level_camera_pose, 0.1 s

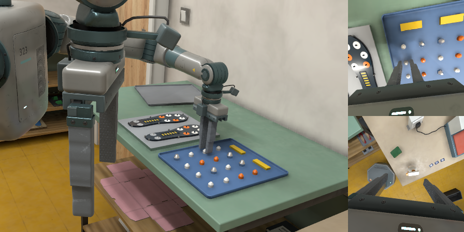R -85 274 470, 0 100 0, -5 0 -100, 128. L 148 569 1217, -1 100 1, 53 1 -85, 27. Base. Camera 595, 2 36 93, 100 -7 0
R479569367500600500495500400128 L537642554499600501553501415027 B500500500

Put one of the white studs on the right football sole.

R479568367 L537644554500600500553501415027
